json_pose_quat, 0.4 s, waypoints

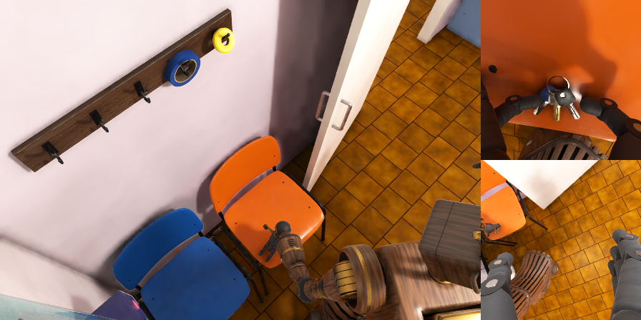R 422 -379 1178, 36 23 -91, 26 -96 -14, 126, tips 0 -75 145, 23 74 147, 0 74 147, -23 74 147. L 390 391 459, -4 10 -99, 66 -75 -10, 45, tips 0 32 129, 23 -100 131, 0 -31 130, -23 -103 129. Camera -91 582 2423, 45 -3 -89, -12 -99 -3
{"right": {"position": [0.422, -0.379, 1.178], "rotation": [0.094, -0.970, -0.113, -0.196], "gripper": 0.126, "thumb": [0.000, -0.075, 0.145], "index": [0.023, 0.074, 0.147], "middle": [0.000, 0.074, 0.147], "ring": [-0.023, 0.074, 0.147]}, "left": {"position": [0.390, 0.391, 0.459], "rotation": [0.053, -0.934, -0.353, 0.002], "gripper": 0.045, "thumb": [0.000, 0.032, 0.129], "index": [0.023, -0.100, 0.131], "middle": [0.000, -0.031, 0.130], "ring": [-0.023, -0.103, 0.129]}}

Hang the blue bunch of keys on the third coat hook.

{"left": {"rotation": [0.053, -0.934, -0.353, 0.001], "gripper": 0.034, "thumb": [0.000, 0.025, 0.129], "index": [0.023, -0.103, 0.129], "middle": [0.000, -0.026, 0.131], "ring": [-0.023, -0.102, 0.129]}}
